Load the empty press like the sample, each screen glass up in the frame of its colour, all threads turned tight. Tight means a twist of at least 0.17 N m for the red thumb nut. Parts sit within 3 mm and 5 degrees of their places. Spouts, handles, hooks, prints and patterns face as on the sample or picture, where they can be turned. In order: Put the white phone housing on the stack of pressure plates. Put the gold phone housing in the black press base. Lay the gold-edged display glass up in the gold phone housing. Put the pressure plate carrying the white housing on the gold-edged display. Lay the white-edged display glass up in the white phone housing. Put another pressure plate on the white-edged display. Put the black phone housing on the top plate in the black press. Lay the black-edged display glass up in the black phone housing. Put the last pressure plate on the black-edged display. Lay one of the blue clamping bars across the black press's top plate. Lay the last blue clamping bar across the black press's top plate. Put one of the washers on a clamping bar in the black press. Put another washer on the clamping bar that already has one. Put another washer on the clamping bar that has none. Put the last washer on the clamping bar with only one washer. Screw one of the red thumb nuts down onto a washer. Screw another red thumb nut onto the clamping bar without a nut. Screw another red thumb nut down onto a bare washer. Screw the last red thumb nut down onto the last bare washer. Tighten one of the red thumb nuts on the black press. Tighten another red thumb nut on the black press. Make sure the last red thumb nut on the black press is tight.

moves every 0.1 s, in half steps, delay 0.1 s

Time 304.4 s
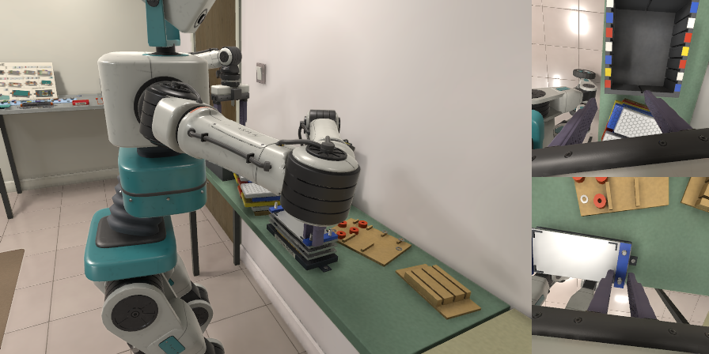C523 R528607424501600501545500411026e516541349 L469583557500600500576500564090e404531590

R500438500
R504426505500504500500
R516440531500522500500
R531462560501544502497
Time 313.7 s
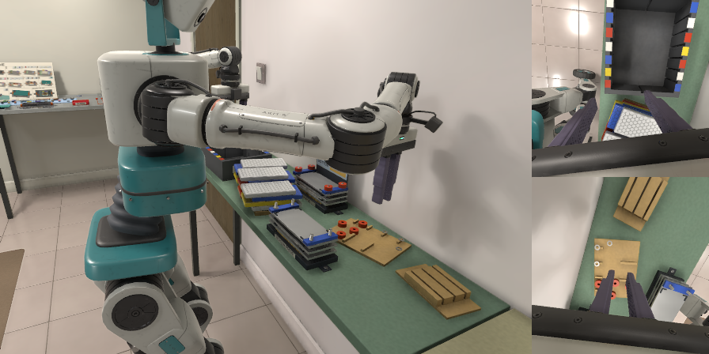C523 R574590443499600500419499441023e533536380 L469583557500600500576500564090e404530590

R562544483499514496500
R529566493499506496500
R510568499
R503550501
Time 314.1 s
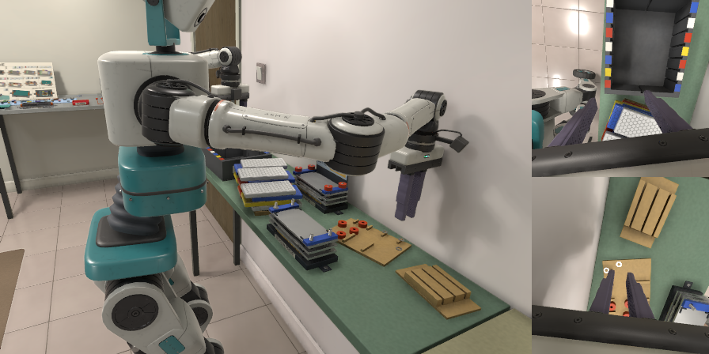C523 R585601440499600500414499449023e534538385 L469583557500600500576500564090e404530590

R501526502
hold
hold
R498500501
hold
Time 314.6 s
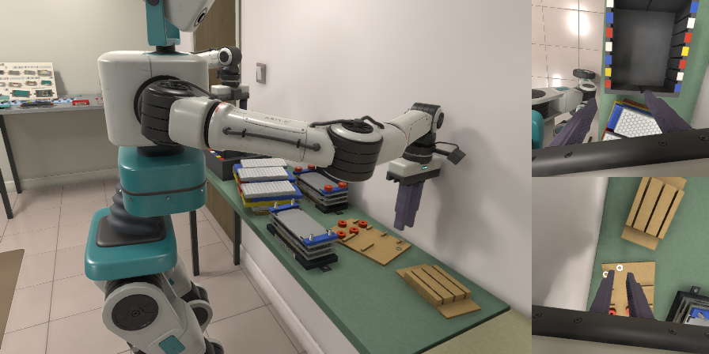C523 R586606440500600500414500449023e534541385 L469583557500600500576500564090e404530590

R497500499500504500500
R483500493500524500500
R468500485500548500500
R472500485500570500500
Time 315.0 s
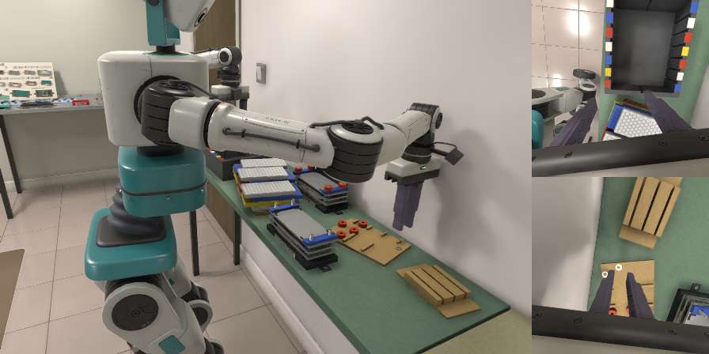C523 R584606439500600500411500455023e534541383 L469583557500600500576500564090e404530590

R487500493500582500500
R513504509501584502500
R535512519501576502500
R530536516500548500500
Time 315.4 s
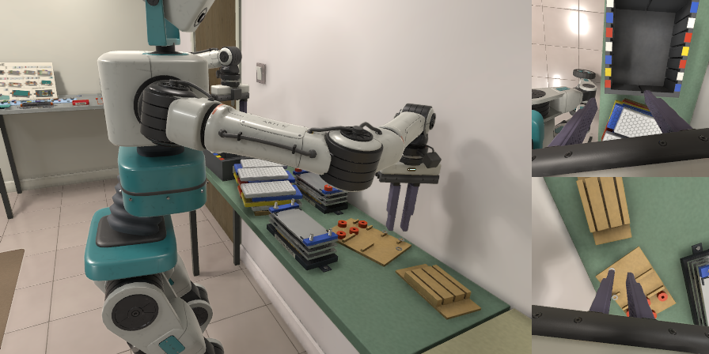C523 R582606438500600500401500511023e533543381 L469583557500600500576500564090e404530590

R513556509500520500500
R504554501
R502542499499500498500
R500528500
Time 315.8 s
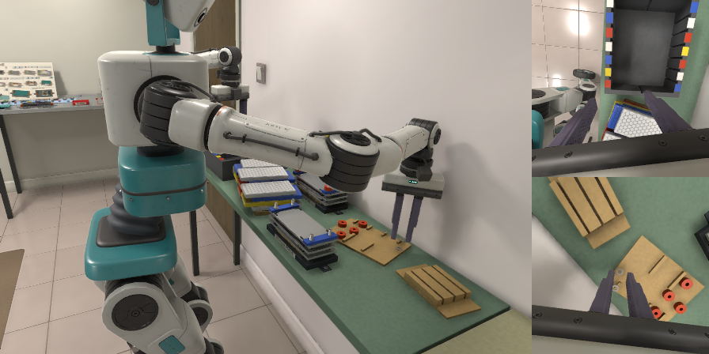C523 R586616440499600500406499533023e533547387 L469583557500600500576500564090e404530590

R498522501
R500516500500500500500
R500516500
R500510500
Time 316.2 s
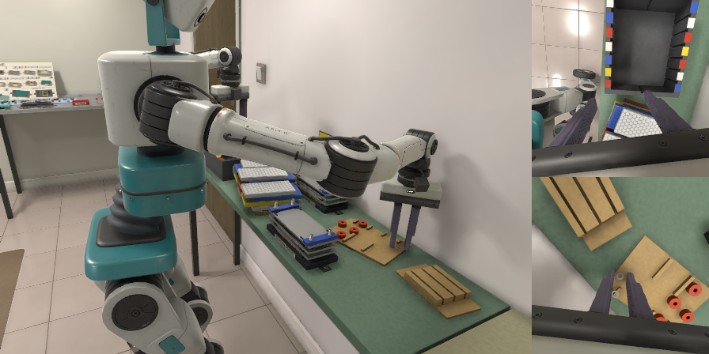C523 R586621440500600500406500533023e533549387 L469583557500600500576500564090e404530590

R500504500500500500489
hold
hold
hold
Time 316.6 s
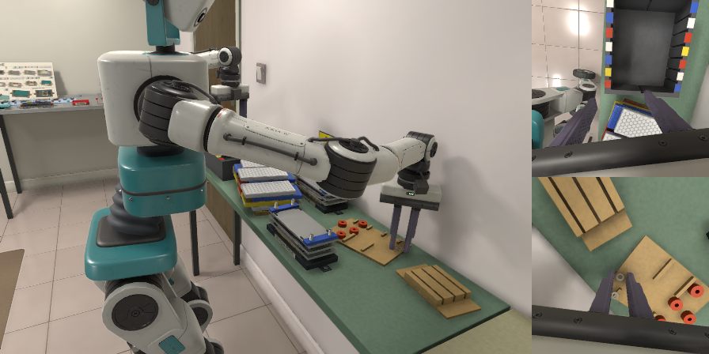C523 R586622440500600500406500533023e533549387 L469583557500600500576500564090e404530590

hold
hold
hold
hold
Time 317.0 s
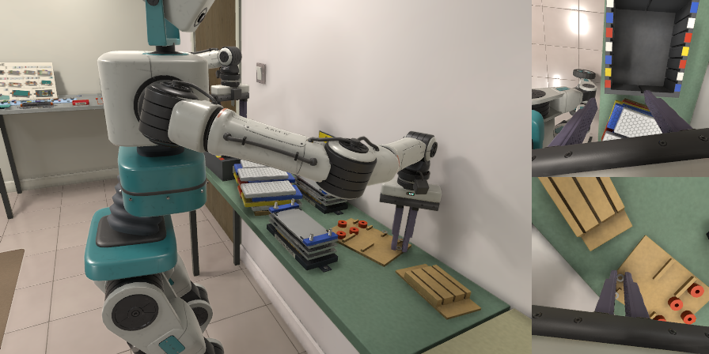C523 R586622440500600500406500533014e533549387 L469583557500600500576500564090e404530590

R500482500
R500456500e505474494
R501426502
R500406500
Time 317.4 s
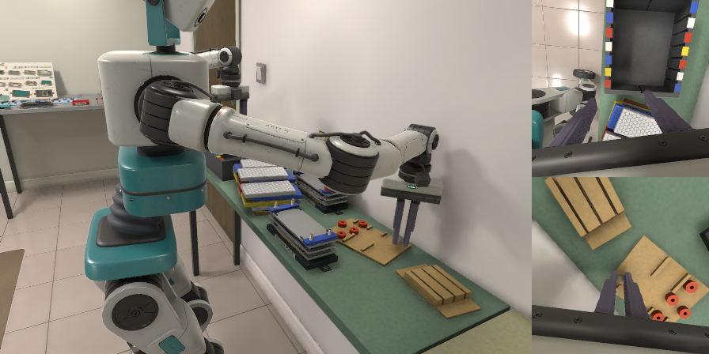C523 R586616440500600500406500533014e533547386 L469583557500600500576500564090e404530590

R500400500
R492406502500496500500
R469426514500482500500
R439452527501466502500
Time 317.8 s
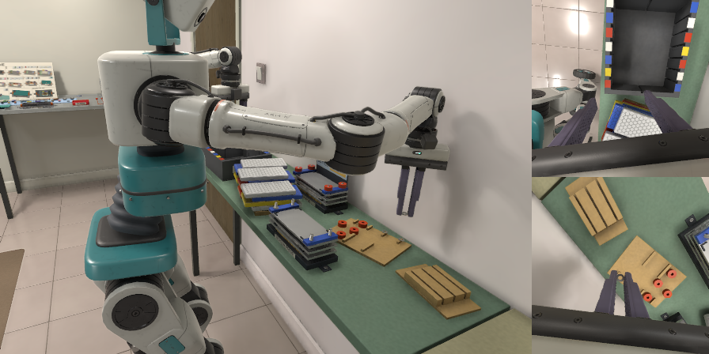C523 R585595441501600500405501530014e534538385 L469583557500600500576500564090e404530590

R412478540499448503500
R391496548498438501500
R382504551500432500500
R382506551501432502500
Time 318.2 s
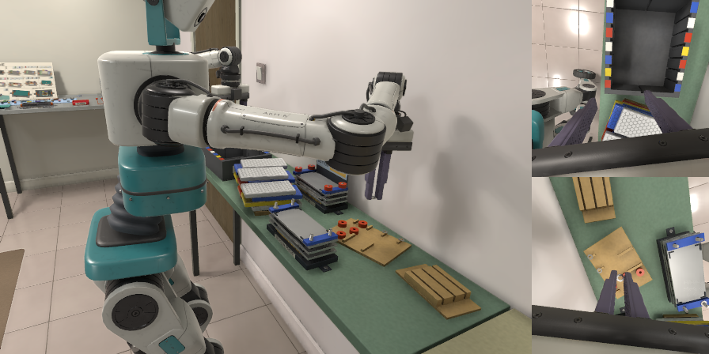C523 R564591450501600500400501491014e534537382 L469583557500600500576500564090e404530590

R382504553501432504500
R380504554499432503500
R380506554499432503500
R384506550501434502500
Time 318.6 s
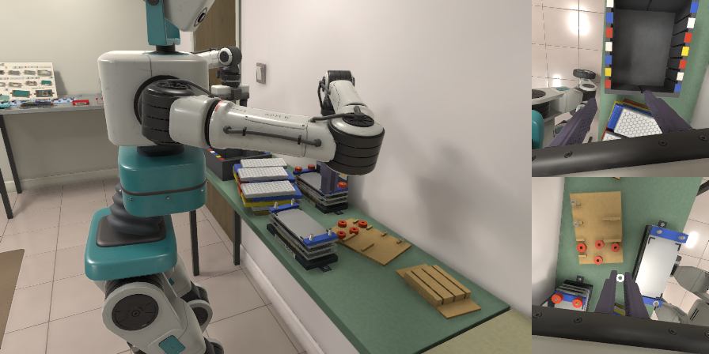C523 R538591461501600500418501443014e534538386 L469583557500600500576500564090e404530590

R406504541501446502500e507494542
R434502529501462502500e505474536
R465500515501480502500e503478516
Re501492502
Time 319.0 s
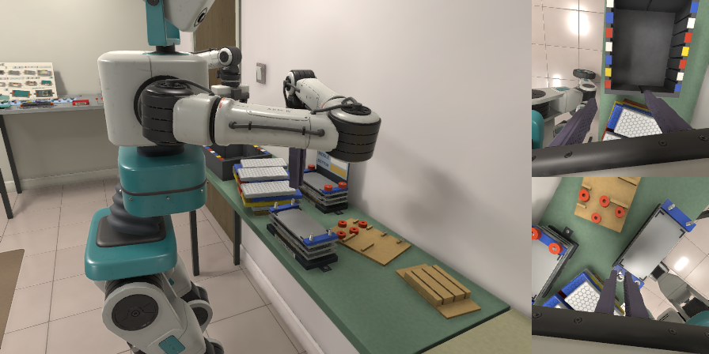C523 R520592468501600500444500417014e536537395 L469583557500600500576500564090e404530590

hold
hold
R501500502
hold
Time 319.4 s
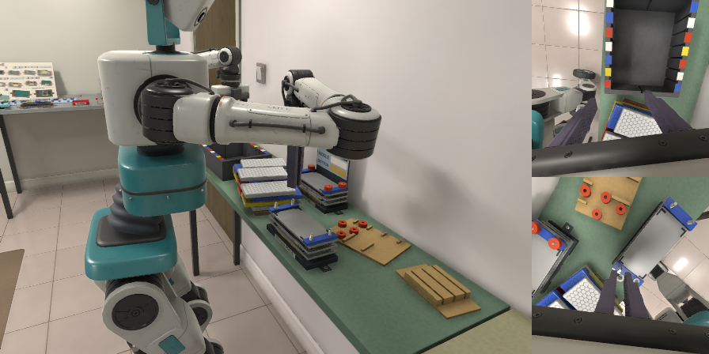C523 R520592468500600500444500417014e536535396 L469583557500600500576500564090e404530590

R500512500
R500532500
R501542502
R501542502
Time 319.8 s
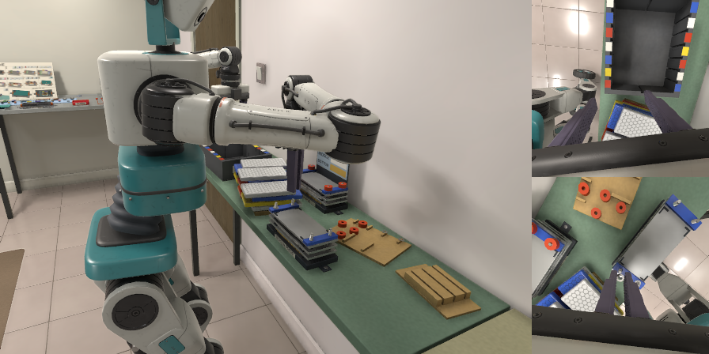C523 R520597469500600500444500417014e536537396 L469583557500600500576500564090e404530590

R502532499
R500522500
R500512500
R500506500
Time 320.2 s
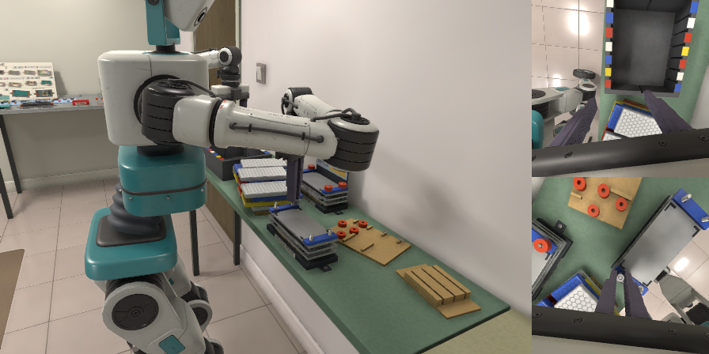C523 R520603469500600500444500417014e535541395 L469583557500600500576500564090e404530590

hold
hold
R500508500
R500514500
R500514500501500502500
